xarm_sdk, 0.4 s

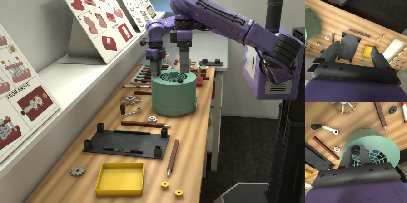R 564 -19 181, 0 0 -100, -53 -85 0, 25. L 443 384 353, 0 0 -100, 0 100 0, 94. Base. Camera 471 1472 704, 7 -91 -41, -100 -6 -3
right.set_servo_cartesian([564.1, -19.1, 181.0, -179.8, 0.1, -31.9])
right.set_gripper_position(228)
left.set_servo_cartesian([442.8, 384.4, 352.7, -180.0, 0.0, 180.0])
left.set_gripper_position(850)
base.move(0.0, 0.0, 0.0)

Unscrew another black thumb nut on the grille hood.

right.set_servo_cartesian([564.6, -19.0, 180.9, -179.8, 0.1, 25.8])
right.set_gripper_position(0)
left.set_servo_cartesian([443.2, 384.7, 352.4, -180.0, 0.0, 180.0])
